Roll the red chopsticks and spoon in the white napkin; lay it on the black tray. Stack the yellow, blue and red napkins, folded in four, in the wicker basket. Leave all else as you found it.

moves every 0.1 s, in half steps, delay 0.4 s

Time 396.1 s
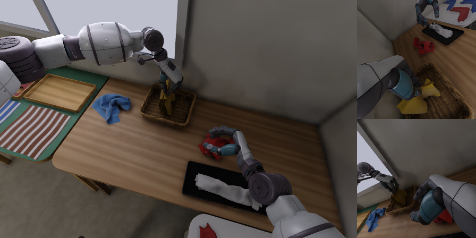C554 R544643331426551544551500586037t521529653i530587654m506587654e586592174 L500654405488599504406487532000t522457654i530438655m505436656e381593371

L461462510497500495500
L458462512497500495500
L458464512497500495500
L455474514498500497500e460490496
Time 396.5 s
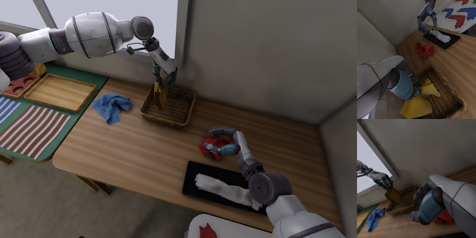C554 R544643331426551544551500586037t521529653i530587654m506587654e586592174 L494644407494600502406493534000t522457654i530438655m505436656e373590371

L456484513498500497500e459492495
L458492512
L458496512
L460500511
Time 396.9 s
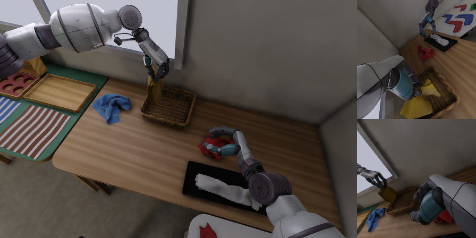C554 R544643331426551544551500586037t521529653i530587654m506587654e586592174 L485636409498600500406498534000t522457654i530438655m505436656e365589371

L459502514
L459504514
L460504511
L460502511e470498493
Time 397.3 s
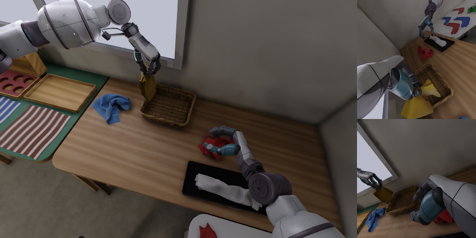C554 R544643331426551544551500586037t521529653i530587654m506587654e586592174 L476633412500600500406500534000t522457654i530438655m505436656e357588370

L462502512e472494494
L462502512
L464504511
L476504508
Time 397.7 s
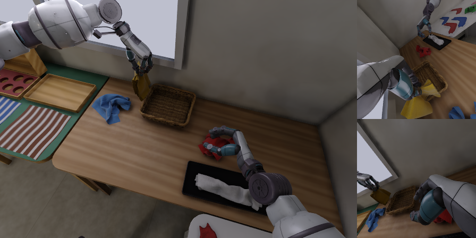C554 R544643331426551544551500586037t521529653i530587654m506587654e586592174 L468634414500600500406500534000t522457654i530438655m505436656e351589369

hold
hold
hold
hold
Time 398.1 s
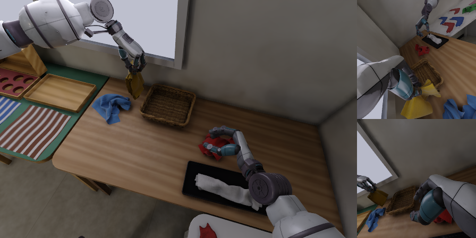C554 R544643331426551544551500586037t521529653i530587654m506587654e586592174 L460635417500600500406500534000t522457654i530438655m505436656e345589367

hold
hold
hold
hold
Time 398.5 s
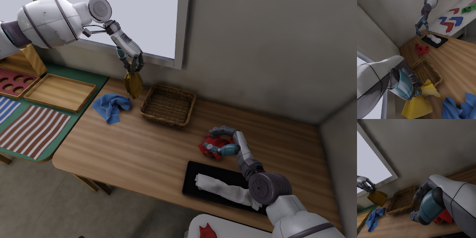C554 R544643331426551544551500586037t521529653i530587654m506587654e586592174 L459635417500600500406500534000t522457654i530438655m505436656e345589367

hold
hold
hold
hold
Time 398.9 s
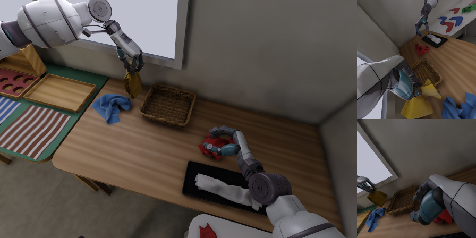C554 R544643331426552544551500586037t521529653i530587654m506587654e586592174 L459635417500600500406500534000t522457654i530438655m505436656e345589367

hold
hold
hold
hold
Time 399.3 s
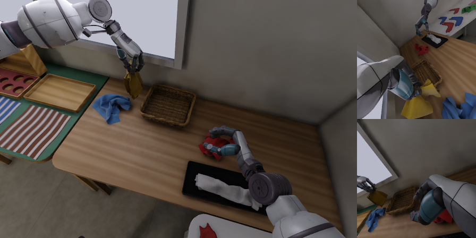C554 R544643331426551544551500586037t521529653i530587654m506587654e586592174 L459635417500600500406500534000t522457654i530438655m505436656e345589367

hold
hold
hold
hold
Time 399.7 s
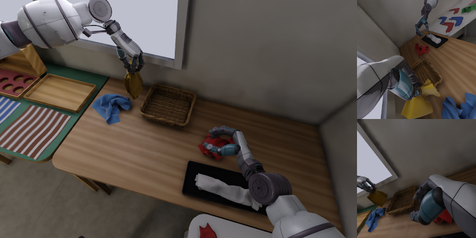C554 R544643331426551544551500586037t521529653i530587654m506587654e586592174 L459635417500600500406500534000t522457654i530438655m505436656e345589367

hold
hold
hold
hold
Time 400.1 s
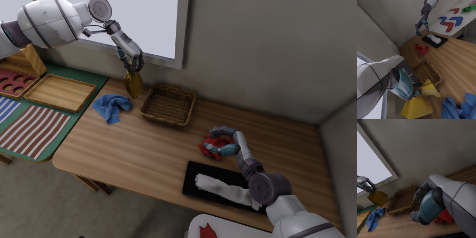C554 R544643331426551544551500586037t521529653i530587654m506587654e586592174 L459635417500600500406500534000t522457654i530438655m505436656e345589367

L500512500
L500524500
L500530500502498499500
L503528501
L502528499500498500500
L502526499500498500500e500504500
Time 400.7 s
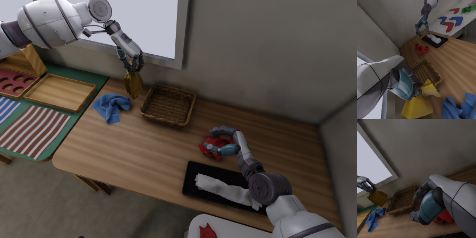C554 R544643331426551544551500586037t521529653i530587654m506587654e586592174 L459636417500600500406500534000t522457654i530438655m505436656e345589367

L503526501
L504526500502498499500
L506528499500498500500
L506526499500498500500
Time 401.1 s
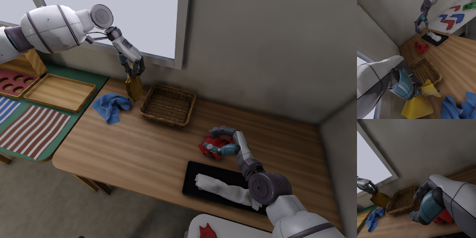C554 R544643331426552544551500586037t521529653i530587654m506587654e586592174 L459642417500600500405500532000t522457654i530438655m505436656e344592367

L512524497501498502500
L517522494502498503500
L524522492501498506500
L528522492503498508500
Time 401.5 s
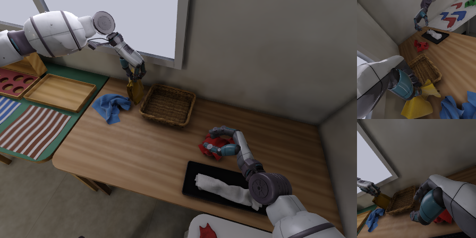C554 R544643331426551544551500586037t521529653i530587654m506587654e586592174 L460647417500600500405500531000t522457654i530438655m505436656e344594367

L534520491
L536520489503500505500e534494509
L534520491503500508500
L534518491503498508500
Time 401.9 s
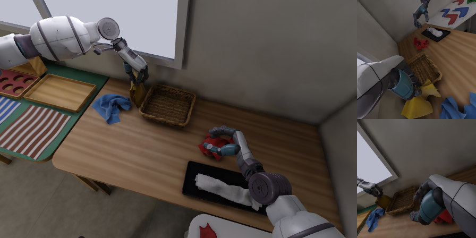C554 R544643331426552544551500586037t521529653i530587654m506587654e586592174 L463652416497600501405497530000t522457654i530438655m505436656e347596367

L531520490503498508500
L531520490504498507500
L531518493504498507500
L532518492503500508500
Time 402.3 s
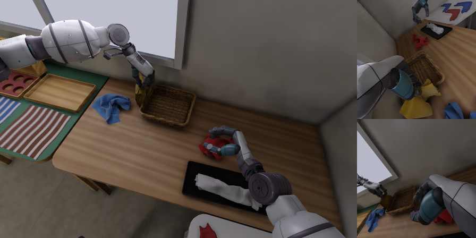C554 R543643331426552544551500586037t521529653i530587654m506587654e586592174 L470657414492600503405492529000t522457654i530438655m505436656e354595369

L532516492503500508500
L531516490503498508500
L530514491503498508500
L530512491503500508500e537492503
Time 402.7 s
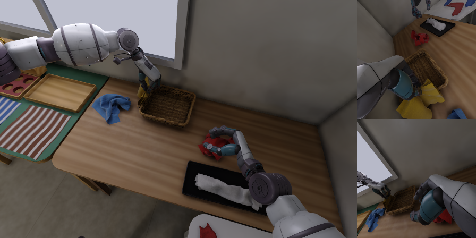C554 R544643331426552544551500586037t521529653i530587654m506587654e586592174 L477661412487599504405486528000t522457654i530438655m505436656e361596370

L528512492504500507500e534492502
L528510492503500505500e532494502
L525512491501500506500
L525510491501500506500
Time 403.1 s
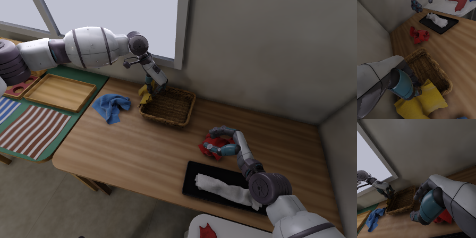C554 R544643331426552544551500586037t521529653i530587654m506587654e586592174 L483664410481598505406480527000t522457654i530438655m506436656e370596371

L526510493503500505500
L525510494503500505500
L522510493501500506500
L524508492501500506500
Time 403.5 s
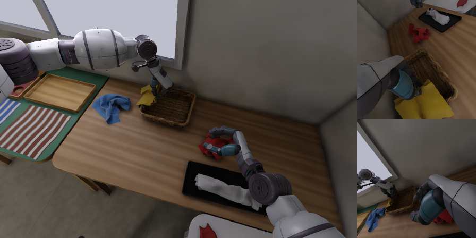C554 R544643331426552544551500586037t521529653i530587654m506587654e586592174 L488667409476597507407475526000t522457654i530438655m506436656e377595371

hold
L506500499
hold
hold
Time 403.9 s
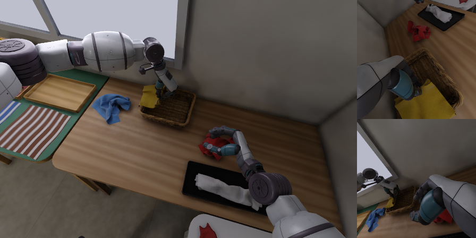C554 R544643331426552544551500586037t521529653i530587654m506587654e586592174 L493669407472596508408471526000t522457654i530438655m506436656e384595371

hold
hold
hold
hold
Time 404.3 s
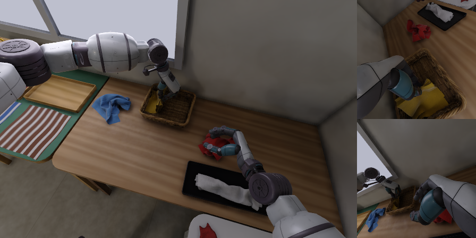C554 R544643331426551544551500586037t521529653i530587654m506587654e586592174 L495669407470595509408469526000t522457654i530438655m506436656e386595371

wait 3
L504504500500500504500
L510506496502500511500
L514508496504500514500
L514510496505500516500
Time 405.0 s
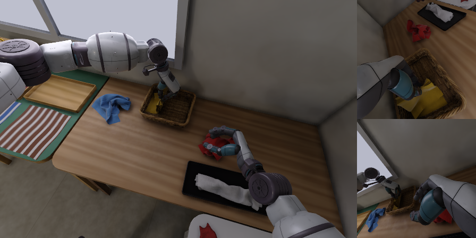C554 R544643331426551544551500586037t521529653i530587654m506587654e586592174 L495669407470595509408469526000t522457654i530438655m506436656e386595371

L514514496505500516500
L514516496505500516500
L512518497506500517500
L512520497504502518500e552492489
